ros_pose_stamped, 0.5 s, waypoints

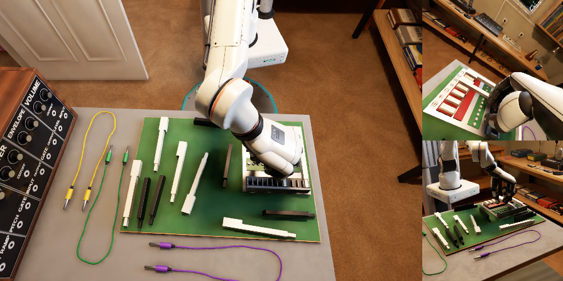R 661 -81 947, -2 -7 -100, 35 93 -7, 21, tips 21 46 177, 34 88 178, 9 88 179, -14 57 94, -30 55 84. Camera 894 -259 1545, -47 7 -88, 20 98 -3
pose: {position: {x: 0.6608, y: -0.0807, z: 0.9474}, orientation: {x: -0.178, y: -0.983, z: 0.036, w: 0.004}}
gripper: {position: 0.0206}
thumb: {thumb_x: 0.0211, thumb_y: 0.0458, thumb_z: 0.1767}
index: {index_x: 0.0337, index_y: 0.0877, index_z: 0.1781}
middle: {middle_x: 0.0093, middle_y: 0.0876, middle_z: 0.1785}
ring: {ring_x: -0.0138, ring_y: 0.0566, ring_z: 0.0936}
little: {little_x: -0.0300, little_y: 0.0555, little_z: 0.0844}

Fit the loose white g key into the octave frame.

pose: {position: {x: 0.6605, y: -0.2750, z: 0.9311}, orientation: {x: -0.243, y: -0.970, z: -0.012, w: -0.001}}
gripper: {position: 0.0197}
thumb: {thumb_x: 0.0212, thumb_y: 0.0453, thumb_z: 0.1767}
index: {index_x: 0.0336, index_y: 0.0870, index_z: 0.1778}
middle: {middle_x: 0.0093, middle_y: 0.0868, middle_z: 0.1782}
ring: {ring_x: -0.0139, ring_y: 0.0566, ring_z: 0.0935}
little: {little_x: -0.0301, little_y: 0.0559, little_z: 0.0839}
